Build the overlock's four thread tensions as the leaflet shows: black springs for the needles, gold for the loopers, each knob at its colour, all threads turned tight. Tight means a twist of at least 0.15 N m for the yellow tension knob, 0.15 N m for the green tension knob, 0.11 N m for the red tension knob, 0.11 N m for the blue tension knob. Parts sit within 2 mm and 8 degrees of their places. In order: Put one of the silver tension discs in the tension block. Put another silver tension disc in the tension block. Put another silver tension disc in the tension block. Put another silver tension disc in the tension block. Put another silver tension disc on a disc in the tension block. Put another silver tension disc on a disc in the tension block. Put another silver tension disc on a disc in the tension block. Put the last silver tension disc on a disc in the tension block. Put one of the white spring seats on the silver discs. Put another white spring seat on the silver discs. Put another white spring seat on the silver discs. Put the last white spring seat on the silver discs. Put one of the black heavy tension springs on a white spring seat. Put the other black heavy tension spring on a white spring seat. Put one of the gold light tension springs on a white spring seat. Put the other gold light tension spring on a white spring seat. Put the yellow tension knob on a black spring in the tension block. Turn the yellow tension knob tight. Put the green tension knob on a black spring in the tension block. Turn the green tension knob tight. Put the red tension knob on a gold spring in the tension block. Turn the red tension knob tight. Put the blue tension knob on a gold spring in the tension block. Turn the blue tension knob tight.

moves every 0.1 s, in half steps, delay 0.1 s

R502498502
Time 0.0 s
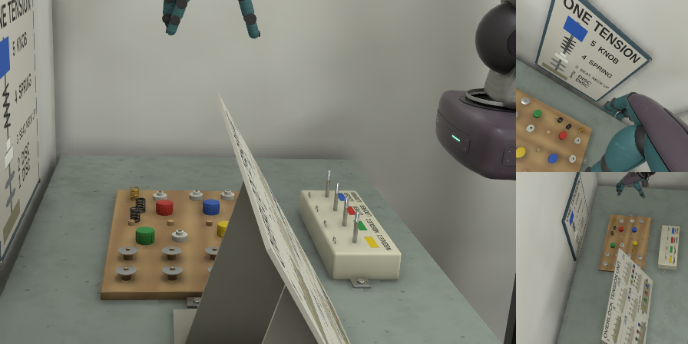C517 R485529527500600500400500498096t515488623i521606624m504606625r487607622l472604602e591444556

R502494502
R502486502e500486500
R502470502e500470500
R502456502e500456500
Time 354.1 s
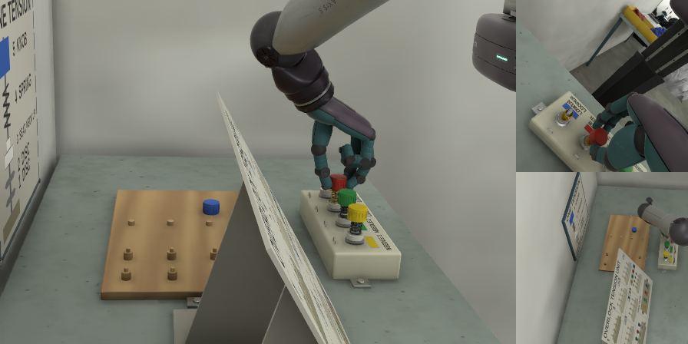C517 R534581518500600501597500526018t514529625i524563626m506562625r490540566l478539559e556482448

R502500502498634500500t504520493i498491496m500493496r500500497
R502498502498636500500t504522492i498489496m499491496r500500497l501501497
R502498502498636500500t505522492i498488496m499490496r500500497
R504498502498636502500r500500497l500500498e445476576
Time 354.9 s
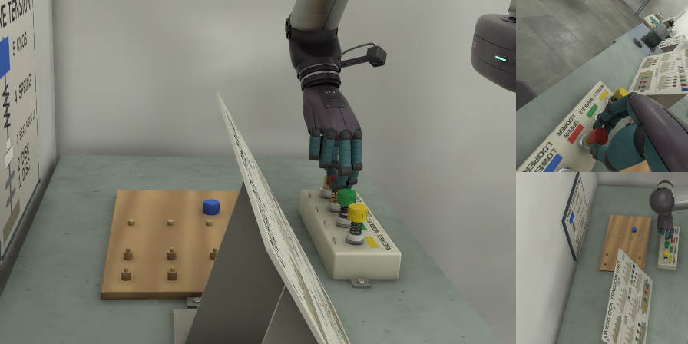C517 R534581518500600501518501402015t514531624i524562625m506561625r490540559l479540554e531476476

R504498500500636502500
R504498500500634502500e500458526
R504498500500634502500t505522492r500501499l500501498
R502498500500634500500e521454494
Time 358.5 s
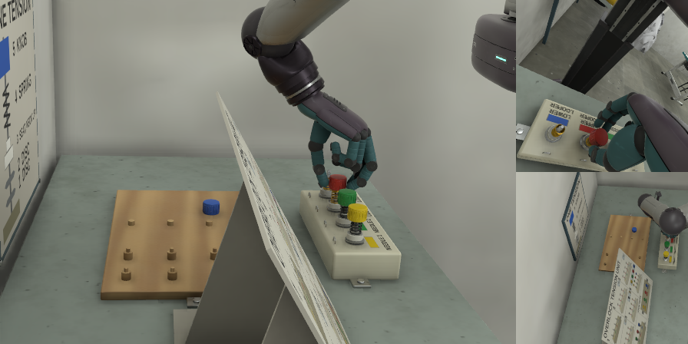C517 R534581518500600500600500506026t515527625i524568625m507567626r490540566l478540558e549482454

R502498500502408500500l500500501
R502498500502452500500l500499501
hold
hold
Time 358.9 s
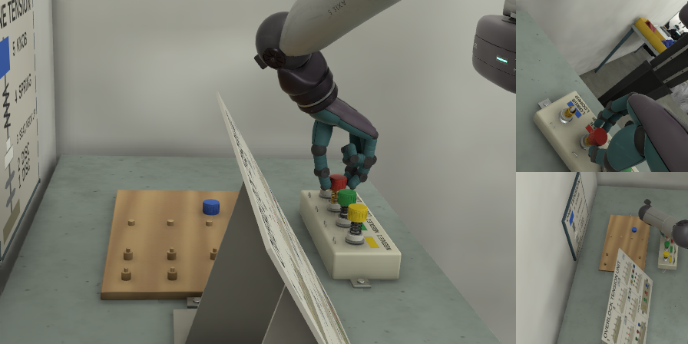C517 R534581518500600500589500546026t515527625i524568625m507567626r490540566l478539559e559482447

hold
R502500500500508500500t500506500i500495500m500495500
R502500502500522500500m500494500
R502500502500560502500t500506500i500494500m500494500
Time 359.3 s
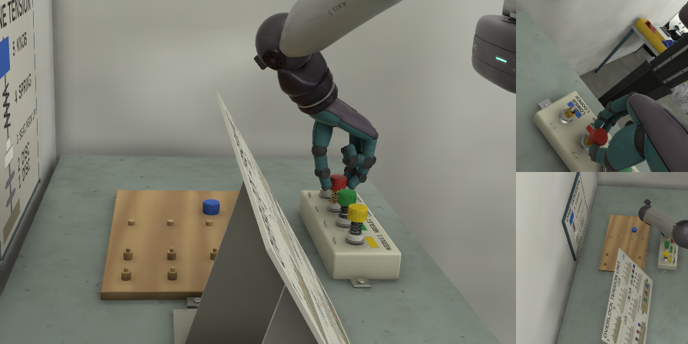C517 R534581518500600501591500542019t515530625i524564626m507564626r490540566l478539560e558483447

R502500504500598502500t501504499i500498499m500498499e425500556
R502500502498624502500t502514496i499495498m499495497r500500498l500500498
R502500504498634500500t504522492i498491497m499492496r500500497l501500497
R504498502498636500500t505523491i498489496m499490495r500500497e420484585
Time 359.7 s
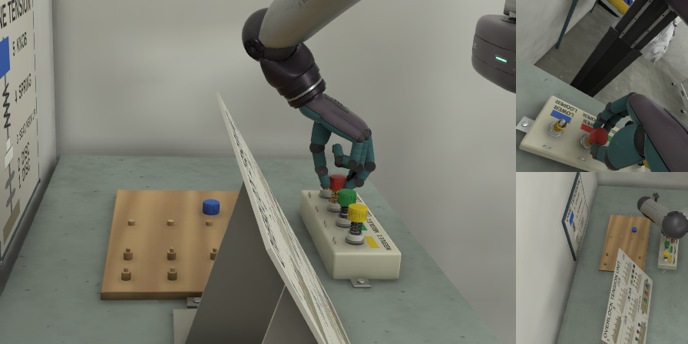C517 R534581518499600501599501487016t513531625i524563625m506562625r490540565l478539558e548482455

R504498502498636500500t505523492i498488497m500490496r500500497l501501497
R504498502498636500500i498488496r500500497
R504498502498636502500t505523492r500500497l501501498e453474574
R504498502498636502500r500500497l500500498
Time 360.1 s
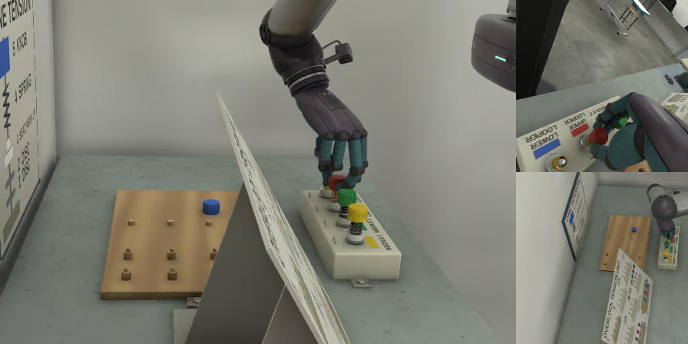C517 R534581518500600501557500418015t513532624i524562625m507562625r490540561l479540555e535479469

R504498500500636502500
R502498500500636500500r500501497l500500498e484464549
R502498500500636500500
R502498500498636502500e498460526
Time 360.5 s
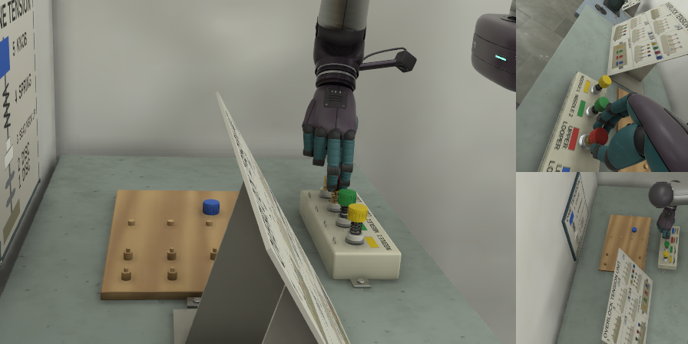C517 R534581518500600501467501406015t513531624i524562625m507561625r490541558l479540552e529471481

R502498500500636502500t506524491r500501499l500501499
R502498500500636502500e520454496
R502498500500636500500
R502498500500636502500m499492497r499501499l500501499
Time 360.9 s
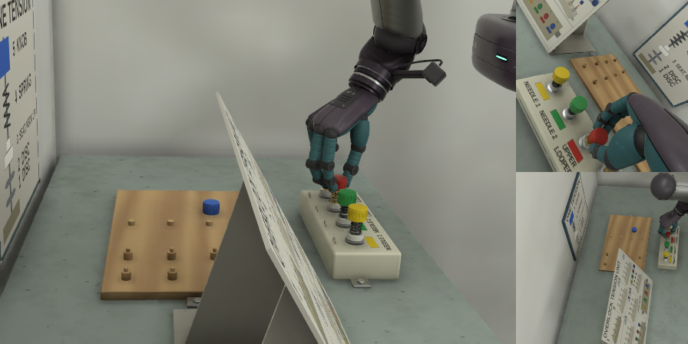C517 R534581519500600500408500461015t514531624i524562625m507561625r490542557l478541551e532463483

R502498500502634502500e563438445
R502498502502632502500
R502498502500626500500e587444427
R502498498498592500500
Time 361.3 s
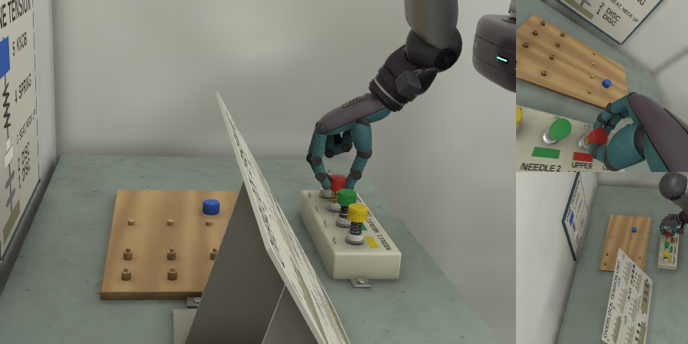C517 R534581519500600501408500539015t515530625i524562625m506560625r489542556l478542551e543453473

R502498498498550500500
hold
hold
R500498500502500500500
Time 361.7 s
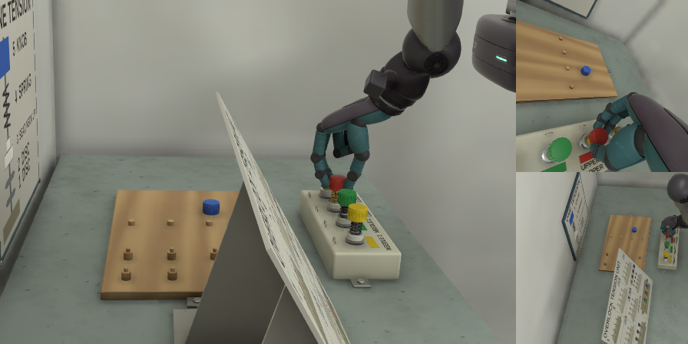C517 R534581518500600500419500558015t514531624i524563625m506561625r489542556l478542551e548451470

hold
hold
R500498502500492500500t504519493i499491497m500494497
R500498502500478500500t501507498i500496499m500498499
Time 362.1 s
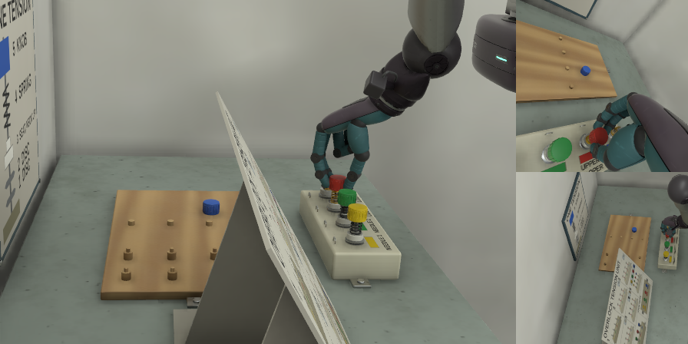C517 R534581518500600500418500558015t514531624i524563625m506561625r489542556l478542551e549451469

R498498504500442500500t500499500i500501500m500501500
R498498502500406500500t500497500i500503500m500503500
R500500500498380500500t500497500i500505500m500505500e422556564
R506500501498370500500i500503500
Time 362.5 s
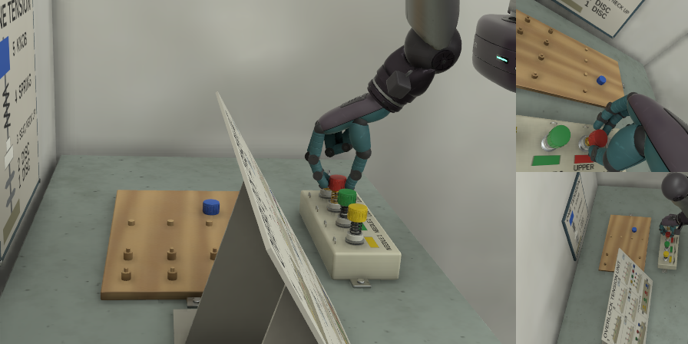C517 R533581518500600502401500513024t516526625i524566625m506564625r489542556l478542551e539456476

R508500501498366500500
R506498501498364500500i500499500e457562536
R506500503498364498500
R506500505498364498500m500501500r500499502l500499501e480552500
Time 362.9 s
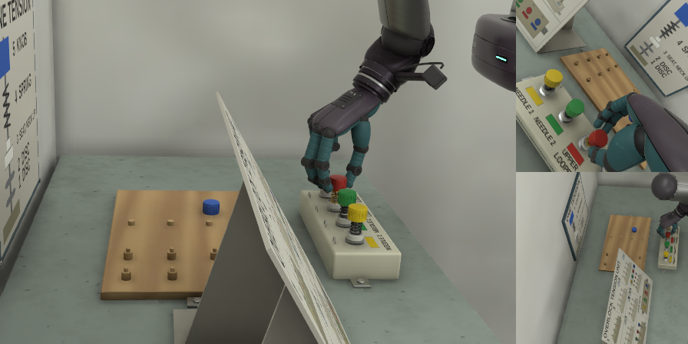C517 R533581518499600501424500436025t515526625i524566625m506566625r489542556l478542551e531466483

R506498505498364498500
R504498504498364498500l500500501e500546474
R502498504500364498500i500501500r500500502l500500503
R502500504500364500500l501499503e519542447
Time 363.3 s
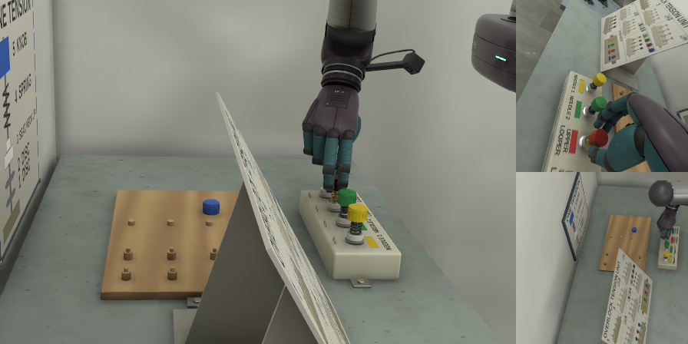C517 R534581518500600501497501400025t515526625i524566625m506567625r490541558l478541552e530474479

R502500502500366500500r500499506l501498505
R502500502500366498500l501499504
R500500502500366498500r500499505e547530426
R500498502500366498500l500500502
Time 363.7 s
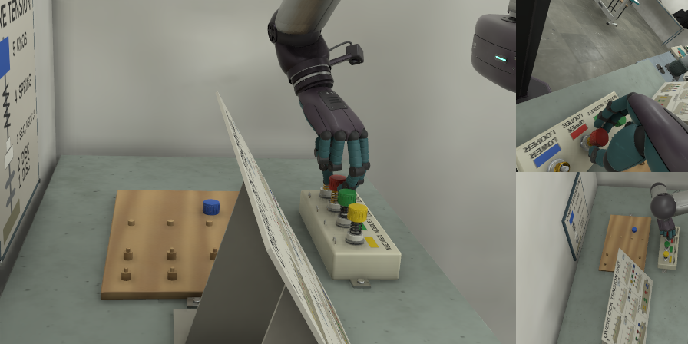C517 R534581518500600500572501431026t515526624i524567625m506567625r490540564l478539558e536480468

R500500502500366500500
R500500500500366500500e579518417
R502500500500366500500l501500501
R502498500502372500500
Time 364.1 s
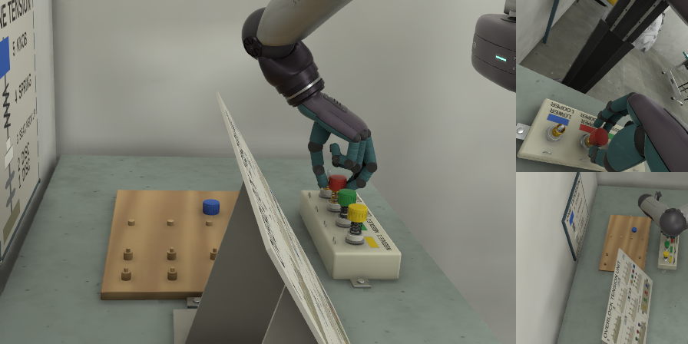C517 R534581518500600500600500507026t515526624i524567625m506567625r490540566l478539559e549483453

R502498502502408500500e577508444
R500498502502452500500
hold
R502500502500498500500
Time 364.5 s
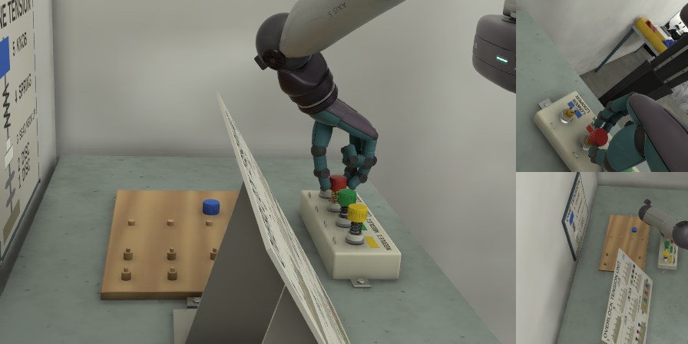C517 R534581518500600500589500546026t515526624i524567625m506567625r490540566l479539559e559483446

hold
Rt500505500i500496500m500496500
R502500500500508500500t500506500
R502500500500520500500i500496500m500496500
